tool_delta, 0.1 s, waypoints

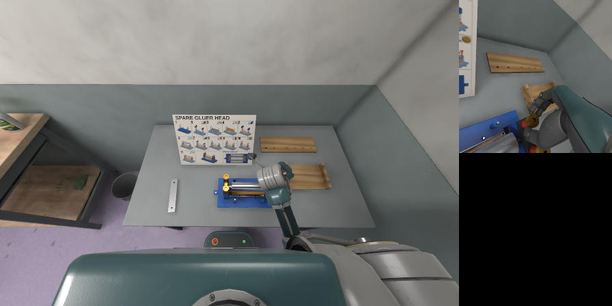R 197 636 251, 0 100 0, 76 0 65, 28, tips 16 24 124, 24 68 125, 6 67 125, -9 42 56, -22 41 51. Base. Head 0 60. Camera 797, 0 86 51, 100 0 0

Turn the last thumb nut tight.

R499499500500500497507t499498500i500503500m500505500r499498505l500498505 B500500500 E496499
